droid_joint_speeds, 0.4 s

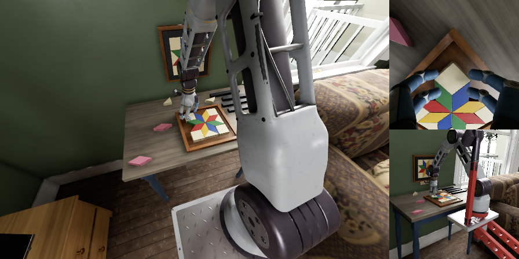R joints -4 35 111 0 35 46, 822 38 41, 0 0 -100, 74 -67 0, 52, tips 19 -35 136, 18 33 132, -18 30 132, -18 -33 133. Torso joints 354. Camera 305 167 541, 62 -19 -76, -29 -96 0

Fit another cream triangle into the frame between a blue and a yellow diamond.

[-0.12, 0.25, -0.64, -0.01, 0.36, -1.39, 0.57, 0.000, 0.004, -0.007, 0.000, 0.000, 0.000, 0.000, 0.002, 0.003, 0.000, 0.000, 0.000, 0.000]
